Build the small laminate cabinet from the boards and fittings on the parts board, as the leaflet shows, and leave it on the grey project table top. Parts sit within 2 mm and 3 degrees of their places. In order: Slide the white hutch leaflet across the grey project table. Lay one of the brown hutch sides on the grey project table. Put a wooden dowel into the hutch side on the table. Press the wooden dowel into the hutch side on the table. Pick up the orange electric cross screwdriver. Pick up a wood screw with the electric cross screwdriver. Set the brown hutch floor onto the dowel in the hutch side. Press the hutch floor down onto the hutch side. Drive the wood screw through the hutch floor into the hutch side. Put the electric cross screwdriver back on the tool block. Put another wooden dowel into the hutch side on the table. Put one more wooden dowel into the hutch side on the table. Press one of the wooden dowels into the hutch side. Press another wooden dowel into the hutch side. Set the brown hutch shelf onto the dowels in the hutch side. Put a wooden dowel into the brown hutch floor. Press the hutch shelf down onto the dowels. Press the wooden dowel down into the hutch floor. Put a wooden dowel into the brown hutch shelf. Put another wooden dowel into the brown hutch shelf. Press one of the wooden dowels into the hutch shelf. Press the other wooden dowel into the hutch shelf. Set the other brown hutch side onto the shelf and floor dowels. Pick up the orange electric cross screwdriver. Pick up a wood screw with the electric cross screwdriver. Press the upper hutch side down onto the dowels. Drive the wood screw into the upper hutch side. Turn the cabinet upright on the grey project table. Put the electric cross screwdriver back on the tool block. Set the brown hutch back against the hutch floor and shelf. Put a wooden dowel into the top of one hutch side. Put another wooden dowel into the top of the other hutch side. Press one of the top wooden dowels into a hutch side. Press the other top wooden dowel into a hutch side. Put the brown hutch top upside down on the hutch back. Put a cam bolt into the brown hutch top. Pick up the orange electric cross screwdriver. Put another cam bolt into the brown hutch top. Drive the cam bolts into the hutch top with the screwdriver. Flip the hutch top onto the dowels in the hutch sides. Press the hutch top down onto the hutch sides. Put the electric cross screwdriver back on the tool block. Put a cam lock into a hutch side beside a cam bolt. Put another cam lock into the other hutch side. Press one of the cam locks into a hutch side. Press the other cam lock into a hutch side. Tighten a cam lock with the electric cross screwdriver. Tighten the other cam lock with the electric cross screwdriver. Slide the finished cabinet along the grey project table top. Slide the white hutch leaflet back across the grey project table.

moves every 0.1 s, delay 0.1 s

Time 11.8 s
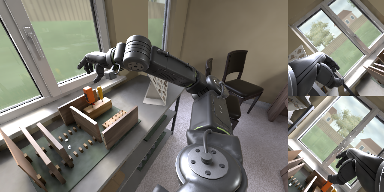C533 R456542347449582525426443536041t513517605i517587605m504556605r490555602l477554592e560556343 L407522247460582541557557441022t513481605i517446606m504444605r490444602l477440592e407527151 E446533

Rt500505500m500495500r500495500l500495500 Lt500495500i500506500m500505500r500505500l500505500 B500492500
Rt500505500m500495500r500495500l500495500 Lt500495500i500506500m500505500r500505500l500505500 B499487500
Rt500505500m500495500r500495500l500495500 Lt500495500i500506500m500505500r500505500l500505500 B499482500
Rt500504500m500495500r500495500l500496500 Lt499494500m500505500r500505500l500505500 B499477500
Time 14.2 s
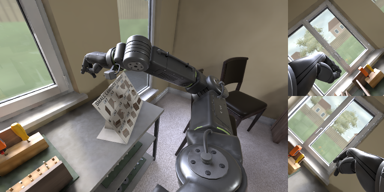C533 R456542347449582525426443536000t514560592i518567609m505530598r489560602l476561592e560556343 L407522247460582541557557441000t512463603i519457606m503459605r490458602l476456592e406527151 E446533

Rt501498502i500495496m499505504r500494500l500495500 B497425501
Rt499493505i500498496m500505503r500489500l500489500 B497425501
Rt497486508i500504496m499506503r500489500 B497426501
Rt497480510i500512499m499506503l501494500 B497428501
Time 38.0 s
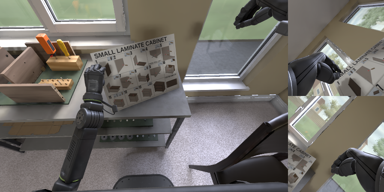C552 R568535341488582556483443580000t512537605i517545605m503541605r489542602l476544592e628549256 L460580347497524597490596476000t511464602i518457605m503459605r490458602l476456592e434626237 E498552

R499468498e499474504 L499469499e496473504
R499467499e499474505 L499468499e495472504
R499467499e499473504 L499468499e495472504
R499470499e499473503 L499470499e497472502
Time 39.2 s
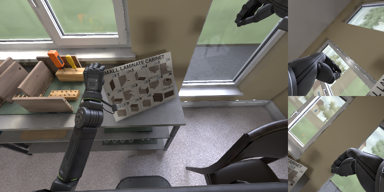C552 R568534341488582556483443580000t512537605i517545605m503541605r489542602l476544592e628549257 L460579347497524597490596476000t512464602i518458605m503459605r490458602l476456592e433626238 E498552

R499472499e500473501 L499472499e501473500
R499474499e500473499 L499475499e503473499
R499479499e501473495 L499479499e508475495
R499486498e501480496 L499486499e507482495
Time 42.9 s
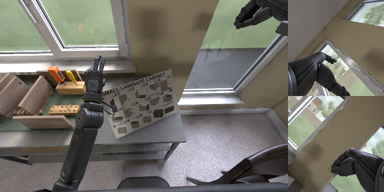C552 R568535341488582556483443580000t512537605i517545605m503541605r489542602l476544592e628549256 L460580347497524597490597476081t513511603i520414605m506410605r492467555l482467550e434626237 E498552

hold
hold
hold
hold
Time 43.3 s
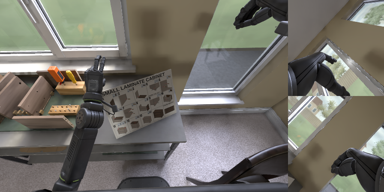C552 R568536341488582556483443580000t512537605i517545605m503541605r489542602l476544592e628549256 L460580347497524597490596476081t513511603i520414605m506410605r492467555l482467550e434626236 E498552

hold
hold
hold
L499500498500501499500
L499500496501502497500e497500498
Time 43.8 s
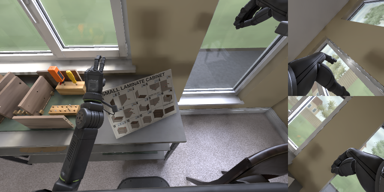C552 R568535341488582556483443580000t512537605i517545605m503541605r489542602l476544592e628549256 L460580347497524597490596476081t513511603i520414605m506410605r492467555l482467550e434626236 E498552

L499500494502504496500e495499495
L500501492502505494500e493499493
L500501491502507492500e491498491
L502502489502510490500e489497489
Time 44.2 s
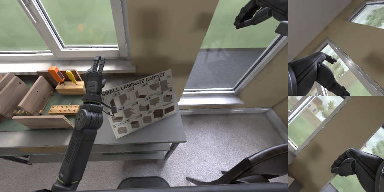C552 R568535341488582556483443580000t512537605i517545605m503541605r489542602l476544592e628549256 L460580346501523597493597477081t513511603i520413605m506410605r492467555l482467550e433626235 E498552

L503504486501513489500e487497487
L505506484500515488500e486496485
L507508482499517487500e484495484
L509511480497520487500e482493483
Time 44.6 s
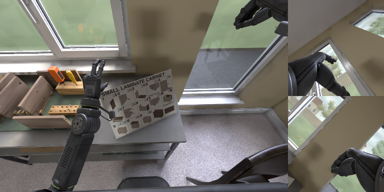C552 R568535341488582556483443580000t512537605i517545605m503541605r489542602l476544592e628549256 L462582342517521596502598479081t513511603i520413605m506410605r492467555l482467550e429625231 E498552

L511515478493522486500e481492482
L513519476489524486500e480491481
L513523475485525485500e478489480
L513527473481525485500e477488480
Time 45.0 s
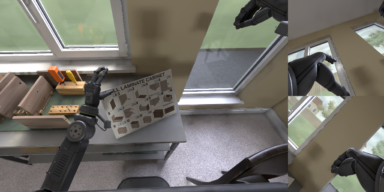C552 R568535341488582556483443580000t512537605i517545605m503541605r489542602l476544592e628549256 L467586335542522588511595471081t513511603i520413605m506410605r492467555l482467550e423623225 E498552

L511531472477524485500e477486480
L509535471472522485500e476485481
L506538471467519485500e476484482
L503541472464515486500e477482482
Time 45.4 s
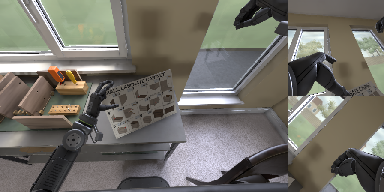C552 R568535341488582556483443580000t512537605i517545605m503541605r489542602l476544592e628549256 L472596325568531566515583446081t513511603i520413605m506410605r492467555l482467550e416618218 E498552

L498542473461511486500e478481483
L494543474460506487500e478480484
L489542476459501488500e479480486
L485540478460496489500e480481487
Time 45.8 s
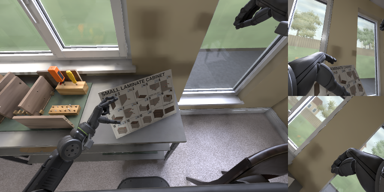C552 R568535341488582556483443580000t512537605i517545605m503541605r489542602l476544592e628549256 L473611315582542539515550415081t513511603i520412605m506410605r492467555l482467550e408612212 E498552

L482537480462492490500e481481489
L479534482465488491500e482481490
L477531484469485492500e484482491
L476527486472483493500e485483493
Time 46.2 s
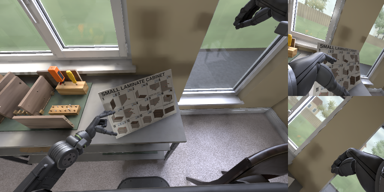C552 R568535341488582556483443580000t512537605i517545605m503541605r489542602l476544592e628549256 L468624308585546525525507403081t513511603i520412605m506410605r492467555l482467550e401606208 E498552

L475523488476482494500e487484494
L476519491480482495500e488485496
L477516493483482496500e490487497
L480512494487483496500e491489498
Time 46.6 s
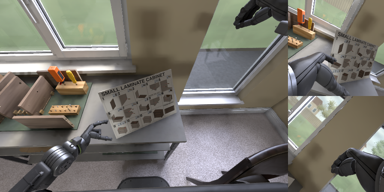C552 R568535341488582556483443580000t512537605i517545605m503541605r489542602l476544592e628549256 L459632305584547528543477413081t513511603i520412605m506410605r492467555l482467550e397600206 E498552

L482509495490485497500e493491498
L486507496493488498500e495493498
L489505497495492498500e496495499
L493503498497495499500e498497499
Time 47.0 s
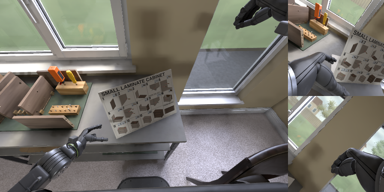C552 R568535341489582556483443580000t512537605i517545605m503541605r489542602l476544592e628549256 L453636303580548536556464425081t513511603i520412605m506410605r492467555l482467550e394596205 E498552

Le499499500
hold
hold
hold
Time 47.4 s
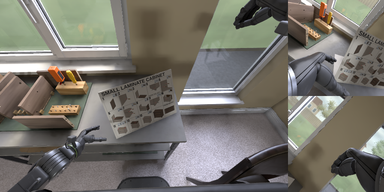C552 R568535341489582556483443580000t512537605i517545605m503541605r489542602l476544592e628549256 L451637303579548538559461429081t513511603i520412605m506410605r492467555l482467550e393595205 E498552

L499516513t500489501i500506500m500506500
L499532527t500484501i500511500m500512500
L498541536t500485501i500512500m500513500
L498539534t500487500i500511500m500512500
L498531526t500488500i500513500m500512500
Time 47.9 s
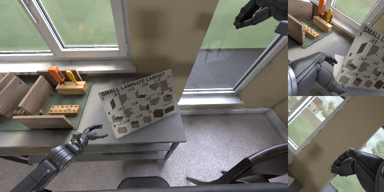C552 R568535341489582556483443580000t512537605i517545605m503541605r489542602l476544592e628549257 L451645310579548538558461429062t513497604i520423605m506421605r492467555l482467550e395601211 E498552

L499522518t500495500m500512500
L500513510t500496500i500505500m500505500
L500506505t500501500i500501500
Lt501487498i499507499m499505499r500499499l500500499
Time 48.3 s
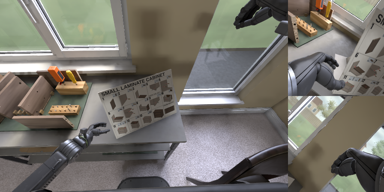C552 R568535341489582556483443580000t512537605i517545605m503541605r489542602l476544592e628549256 L451654317579548538558461429039t513487604i520435605m506434605r492467555l482467550e398606218 E498552

L499501500t500499500i500501500m500502500r500499500l500499500
Lt501489498i500506499m500506499l500500499
Lt499504501i501497501m500499501r500500501l501500500
hold
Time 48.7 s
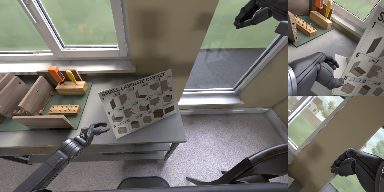C552 R568535341489582556483443580000t512537605i517545605m503541605r489542602l476544592e628549256 L451654318579548538559461429030t513481604i520439605m505438605r492466555l482467550e399607218 E498552

Ll500500501
Lt500503500i500499500
hold
L502500500
L508504503
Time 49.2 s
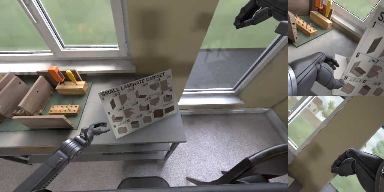C552 R568535341489582556483443580000t512537605i517545605m503541605r489542602l476544592e628549256 L451654318579548538559461429036t512485604i520437606m505436606r492466556l482467550e399607218 E498552

L515508506
L519510509e516515510
L521511509
L521511510
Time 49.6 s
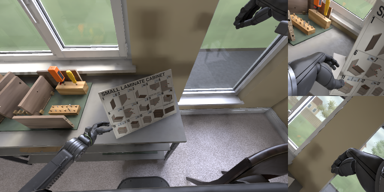C552 R568535341489582556483443580000t512537605i517545605m503541605r489542602l476544592e628549256 L455657320579548538559461429036t513485604i520437606m505436606r492466556l482467550e402610220 E498552

L519511508
L512507505
L506503502
hold
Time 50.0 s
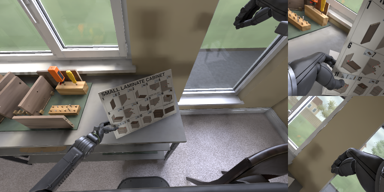C552 R568535341489582556483443580000t512537605i517545605m503541605r489542602l476544592e628549256 L461660323579548538559461429036t513485604i520437606m505436606r492466556l482467550e408615223 E498552

hold
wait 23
Lt500496500i500505500m500505500
Lt500495500i500506500m500506500
Lt500495500i500506500m500506500
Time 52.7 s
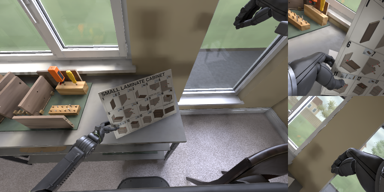C552 R568535341489582556483443580000t512537605i517545605m503541605r489542602l476544592e628549256 L461660323579548538559461429034t513484604i520438606m505437606r492466556l482467550e408615223 E498552

Lt500496500i500506500m500506500
Lt500496500i500506500m500506500
Lt500496500i500506500m500506500
Lt500496500i500507500m500506500
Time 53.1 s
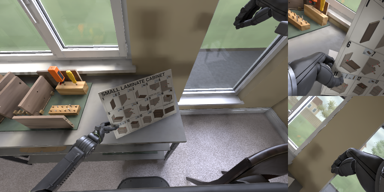C552 R568535341489582556483443580000t512537605i517545605m503541605r489542602l476544592e628549256 L461660323579548538559461429020t513479604i520446606m505446606r492466556l482467550e408615223 E498552

Lt500496500i500507500m500506500
Lt500495500i500507499m500506499
Lt500495500i499506499m500506499
Lt500495500m500505500
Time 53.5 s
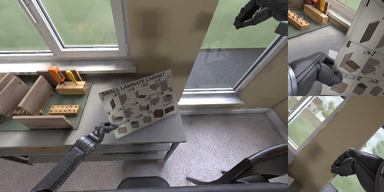C552 R568535341489582556483443580000t512537605i517545605m503541605r489542602l476544592e628549256 L461660323579548538559461429007t513474605i520454606m505453606r492466556l482467550e408615223 E498552

Lt500495500i500502500
Lt500498499m500500499
Lt501490496i499505498m500504497r500500498l500500498
Lt502483493i497508496m499507495l501500498
Lt502480492i497510495m499509495r500500497l501500498
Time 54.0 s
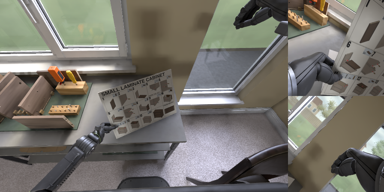C552 R568535341489582556483443580000t512537605i517545605m503541605r489542602l476544592e628549256 L461660323579548538559461429000t513469604i520458605m505457605r492466555l482467549e408615223 E498552

L499500499l501500498
Lr500500498
Lr500500498l500500498
Lr500500498l500500498
L500500500
L501500502r500500498l500500498
L504499504
L508499508
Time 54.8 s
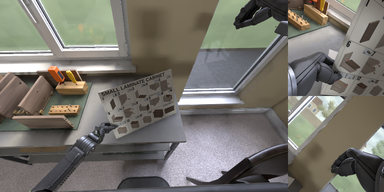C552 R568535341488582556483443580000t512537605i517545605m503541605r489542602l476544592e628549256 L462661323579548538559461429000t513469604i521458605m505458604r492466550l482467545e408615224 E498552

L512500511500501500500r500499498l500499499
L516500515
L519500518500502500500
L520499520500502500500
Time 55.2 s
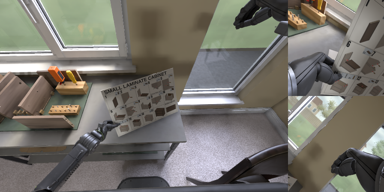C552 R568535341489582556483443580000t512537605i517545605m503541605r489542602l476544592e628549256 L465661327579548538558461428000t513469604i521458605m505458604r492465548l482466544e411617227 E498552

L519499522500503500500i496510496m499507496r499499499l500499499
L518499522500503500500
L518499522500503500500
L517500522500504500500e508502529
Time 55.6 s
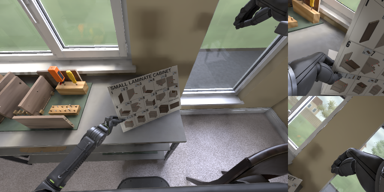C552 R568535341489582556483443580000t512537605i517545605m503541605r489542602l476544592e628549256 L472660334580548535556461427000t513469604i520458605m504458604r491465547l482465543e415620235 E498552

L516500523500504500500e506500530
L515500524500505500500
L514500525500505500500
L513500525500506501500
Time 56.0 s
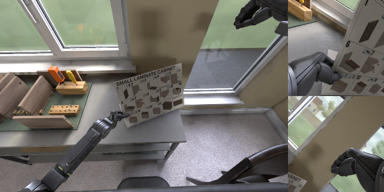C552 R568535341489582556483443580000t512537605i517545605m503541605r489542602l476544592e628549256 L477661341582548532552461424000t513469604i520458605m504458604r491464547l482465543e418620244 E498552

L512500524500506501500
L511499522500506500500
L509499519501505500500
L506499515501504500500
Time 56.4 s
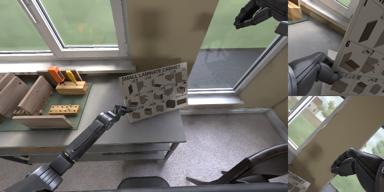C552 R568535341489582556483443580000t512537605i517545605m503541605r489542602l476544592e628549256 L482661349584548526547461421000t513469604i520458605m504458604r491464547l482465543e419619255 E498552

L504500510
L502500506i497511495m501507497r500499500
hold
hold
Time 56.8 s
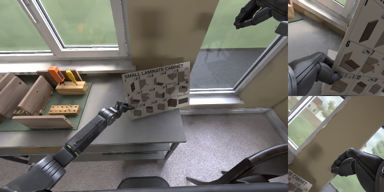C552 R568535341489582556483443580000t512537605i517545605m503541605r489542602l476544592e628549256 L484661353585548523544461419000t513469604i521459605m504458604r491464547l482465543e420617260 E498552

L500499500500500500500i493511494m499505497
hold
hold
L499499499
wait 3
Li493512494
hold
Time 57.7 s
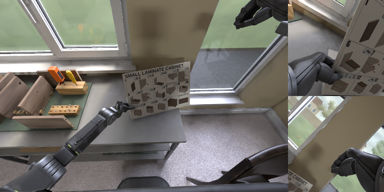C552 R568535341488582556483443580000t512537605i517545605m503541605r489542602l476544592e628549256 L484661354584548523544461419000t513469604i521459605m505458605r491464547l482465543e420617260 E498552

hold
Li493513493
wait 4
Li496512494
hold
hold
Li493514493
hold
hold
hold
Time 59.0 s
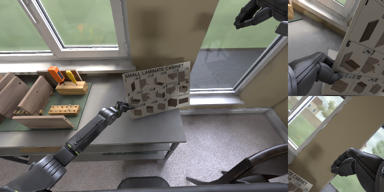C552 R568535341488582556483443580000t512537605i517545605m503541605r489542602l476544592e628549256 L484661354584548523544461419000t513469604i520459605m505458604r491464547l482465543e420617260 E498552

Li496513493
hold
L500500502500501500500
L502500507500503500500i498512494
L504500512500504500500
L505500515500504500500
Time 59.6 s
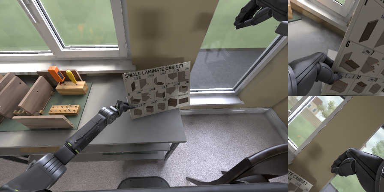C552 R568535341489582556483443580000t512537605i517545605m503541605r489542602l476544592e628549256 L484661355585548521543461418000t513469604i519459605m505458604r491464547l482465543e420617262 E498552

L506500519500505500500
L507500524500507500500
L507500529500508500500e507477542
L507500532500509500500
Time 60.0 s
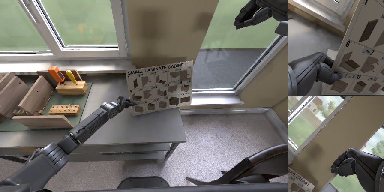C552 R568535341489582556483443580000t512537605i517545605m503541605r489542602l476544592e628549256 L487661362586548515537461416000t513469604i519459605m505458604r491464547l482465543e422613270 E498552

L506500533500510501500
L504499533500510501500
L503499527501509501500t500480492m500504498
L502498517501505500500
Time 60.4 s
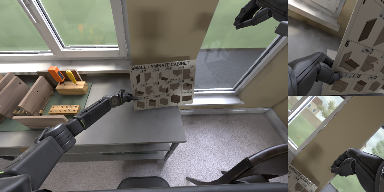C552 R568535341489582556483443580000t512537605i517545605m503541605r489542602l476544592e628549256 L489661372587548505527461412000t513469604i520459605m505458604r491464547l482465543e427605284 E498552

hold
hold
hold
hold
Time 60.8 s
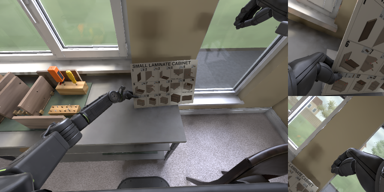C552 R568535341488582556483443580000t512537605i517545605m503541605r489542602l476544592e628549256 L489661375588548503524461411000t513469604i520458605m505458604r491464547l482465543e431603287 E498552

hold
Lt500486495i497509496m500503499
Lt500496499i499503499m500501500
Lt500501500i501500500m500499500
Lt500501500i501499500
L500500499t500502500i500498500m500498500
Lt500502500i500497500m500497500
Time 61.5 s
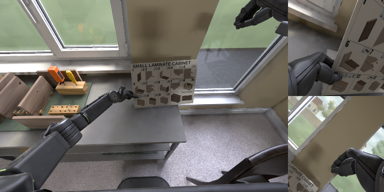C552 R568535341488582556483443580000t512537605i517545605m503541605r489542602l476544592e628549255 L489661375588548503524461411002t513471605i520457605m505457605r491464547l482465543e431603287 E498552

Lt500506500i500491500m500491500r500500501l500500501
Lt500511500i500486500m500486500r500502503l500501503
Lt500514500i500483500m500484500r500502506l500502505
Lt500508500r500501504l500501503
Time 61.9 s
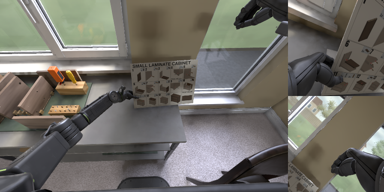C552 R568535341488582556483443580000t512537605i517545605m503541605r489542602l476544592e628549255 L489661375588548503524461411021t513479605i520446605m505445605r491465549l481466545e432603287 E498552

Lm500494500r500500503
Lr500500502l501500501
hold
Lr500500502l500500501
Ll500500501
Ll500500501
Lr500501501l500500501
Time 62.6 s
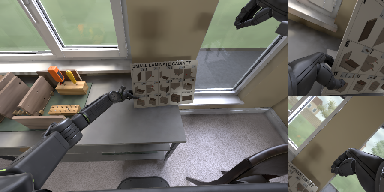C552 R568535341488582556483443580000t512537605i517545605m503541605r489542602l476544592e628549255 L489661375588548503524461411036t513485605i520436605m505437605r491466555l482467549e432603287 E498552

hold
Ll501500501
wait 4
L499498498
hold
hold
hold
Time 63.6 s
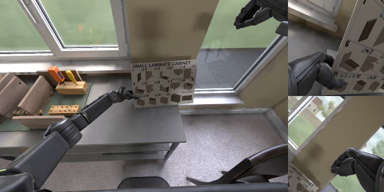C552 R568535341488582556483443580000t512537605i517545605m503541605r489542602l476544592e628549255 L489661375587548503525461411036t513485605i520436605m505437605r492467556l482467550e431603287 E498552

L488492498
L477486498
L470483498
L471484497
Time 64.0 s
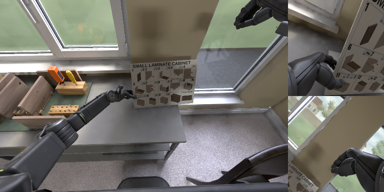C552 R568535341488582556483443580000t512537605i517545605m503541605r489542602l476544592e628549255 L485658375587548503525461411036t513485605i520436605m505437605r492467556l482467550e428603287 E498552

L478487497
L484490498
L491494499
L495496499
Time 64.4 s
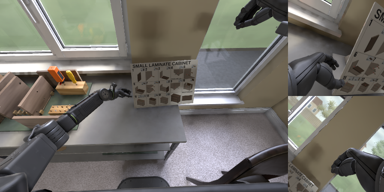C552 R568535341488582556483443580000t512537605i517545605m503541605r489542602l476544592e629549255 L478654374587548503525461411036t513485605i520436605m505437605r492467556l482467550e421601285 E498552

hold
hold
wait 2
Lt500502501i500497501m500499501
Lt500509501i500489501m500493501r500501509l500501503
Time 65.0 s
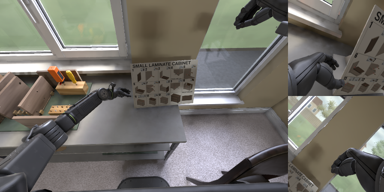C552 R568535341488582556483443580000t512537605i517545605m503541605r489542602l476544592e628549255 L477654374588548503524461411036t513485605i520436605m505437605r492467556l482467550e420601284 E498552

Lt500518500i499481500m499484501r499492531l501502519
Lt500521498i498480499m498478500r497464544l498484537
Lt500516498i498486498m498481499r498450535l494453534
Lt500509498r499457514l493446515
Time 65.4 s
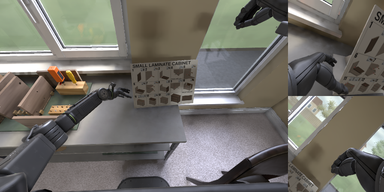C552 R568535341488582556483443580000t512537605i517545605m503541605r489542602l476544592e628549255 L477654374588548503524461411076t513505605i518415605m504417606r490447598l482461581e420601284 E498552

Lm500496499r500475500l497466499
Lr500488498l500487495
Ll500494497
Ll500496498
